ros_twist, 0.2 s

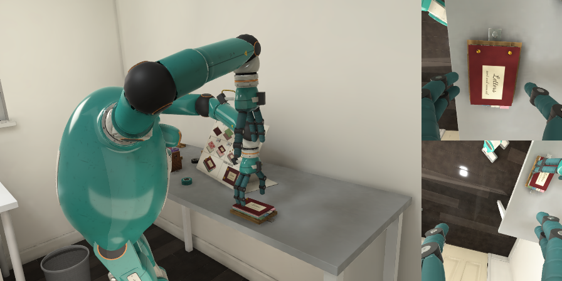R 310 -384 325, 0 0 -100, 68 73 1, 126, tips 0 -75 146, 12 74 147, -12 74 147. L 408 -150 69, 0 0 -100, 89 45 0, 98, tips 0 58 145, 12 -57 147, -12 -57 147. Base. Camera 9 -1142 539, 25 94 -24, 96 -27 -6

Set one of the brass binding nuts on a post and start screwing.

right_twist: {linear: {x: 0.000, y: 0.000, z: 0.000}, angular: {x: 0.00, y: 0.00, z: 0.00}}
right_gripper: {position: 0.126}
right_thumb: {thumb_x: 0.000, thumb_y: 0.000, thumb_z: 0.000}
right_index: {index_x: 0.000, index_y: 0.000, index_z: 0.000}
right_middle: {middle_x: 0.000, middle_y: 0.000, middle_z: 0.000}
left_twist: {linear: {x: -0.004, y: 0.013, z: 0.022}, angular: {x: 0.00, y: 0.00, z: 0.00}}
left_gripper: {position: 0.095}
left_thumb: {thumb_x: 0.000, thumb_y: -0.028, thumb_z: 0.000}
left_index: {index_x: 0.000, index_y: 0.021, index_z: 0.000}
left_middle: {middle_x: 0.000, middle_y: 0.021, middle_z: 0.000}
cmd_vel: {linear: {x: 0.000, y: 0.000}, angular: {z: 0.00}}
